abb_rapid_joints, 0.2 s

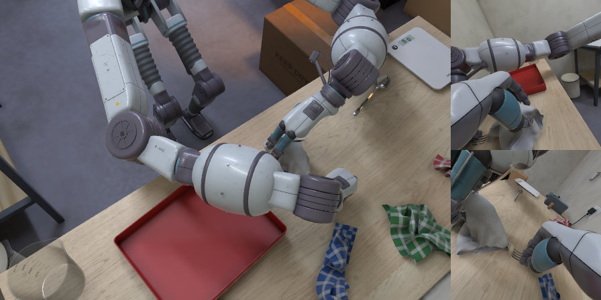R joints 112 21 -60 60 97 -84 -58, 905 -36 870, 1 1 -100, -4 100 1, 0, tips 16 59 150, 29 55 151, 5 67 155. L joints 103 34 -56 99 100 -66 -15, 719 -50 922, -17 -30 -94, -27 93 -25, 22, tips 21 -36 153, 30 -79 154, 6 -79 155. Torso joints 279. Base. Camera 1069 -467 1790, -41 29 -87, 58 82 0
T_ROB_R: MoveAbsJ [112.3,21.1,-59.6,60.0,97.0,-84.1,-57.5], vmax, fine, tool0;
T_ROB_R: g_MoveTo 0.0;
T_ROB_R: Set_thumb [15.6,59.0,150.4];
T_ROB_R: Set_index [29.1,54.5,151.4];
T_ROB_R: Set_middle [4.8,66.6,154.5];
T_ROB_L: MoveAbsJ [102.6,33.6,-55.9,98.8,100.4,-66.3,-15.2], vmax, fine, tool0;
T_ROB_L: g_MoveTo 22.0;
T_ROB_L: Set_thumb [21.3,-36.5,153.5];
T_ROB_L: Set_index [29.6,-78.8,154.5];
T_ROB_L: Set_middle [5.5,-79.1,154.6];
Set_torso [279.0];
Set_base [0.0,0.0,0.0];

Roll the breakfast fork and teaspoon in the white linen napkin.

T_ROB_R: MoveAbsJ [112.0,20.8,-59.9,59.3,96.9,-84.1,-57.9], vmax, fine, tool0;
T_ROB_R: Set_thumb [23.2,70.9,145.9];
T_ROB_R: Set_index [29.3,52.1,149.8];
T_ROB_R: Set_middle [6.7,57.0,151.0];
T_ROB_L: MoveAbsJ [102.6,33.5,-55.9,98.5,100.5,-66.3,-15.3], vmax, fine, tool0;
T_ROB_L: Set_thumb [21.3,-36.7,153.4];
T_ROB_L: Set_index [29.7,-78.4,154.2];
T_ROB_L: Set_middle [5.7,-79.5,154.6];
